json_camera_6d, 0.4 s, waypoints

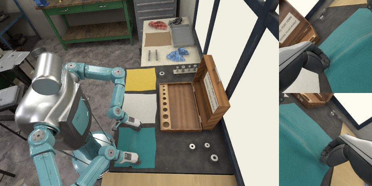R -34 407 963, 13 63 77, 99 -4 -13, 0, tips 15 42 122, 21 57 124, 4 57 124. L -22 247 1092, 13 63 76, -99 4 13, 0, tips 15 -47 120, 20 -54 124, 5 -55 122. Base. Camera 1005, -12 -63 -77
{"right": {"position": [-0.034, 0.407, 0.963], "rotation": [0.052, -0.779, 0.625, 0.990, -0.040, -0.132], "gripper": 0.000, "thumb": [0.015, 0.042, 0.122], "index": [0.021, 0.057, 0.124], "middle": [0.004, 0.057, 0.124]}, "left": {"position": [-0.022, 0.247, 1.092], "rotation": [-0.052, 0.774, -0.631, -0.990, 0.042, 0.133], "gripper": 0.000, "thumb": [0.015, -0.047, 0.120], "index": [0.020, -0.054, 0.124], "middle": [0.005, -0.055, 0.122]}, "base": [0.000, 0.000, 0.000]}

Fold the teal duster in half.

{"right": {"position": [-0.033, 0.407, 0.963], "rotation": [0.052, -0.779, 0.625, 0.990, -0.040, -0.132], "gripper": 0.000, "thumb": [0.015, 0.035, 0.124], "index": [0.022, 0.059, 0.125], "middle": [0.004, 0.059, 0.125]}, "left": {"position": [-0.021, 0.247, 1.092], "rotation": [-0.052, 0.774, -0.631, -0.991, 0.041, 0.131], "gripper": 0.000, "thumb": [0.018, -0.059, 0.115], "index": [0.020, -0.043, 0.120], "middle": [0.005, -0.053, 0.122]}, "base": [0.000, 0.000, 0.000]}
